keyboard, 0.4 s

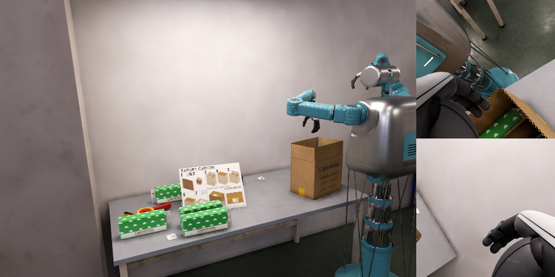R 1075 110 2022, -6 100 7, -66 -9 75, 78, tips 15 0 124, 21 93 125, 4 93 125. L 663 357 1866, -22 91 35, -50 -41 76, 67, tips 15 -6 125, 21 -87 125, 4 -88 126. Base. Camera 1607, -1 21 98, 100 5 0

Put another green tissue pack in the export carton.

L> a37 r28 s41 x1
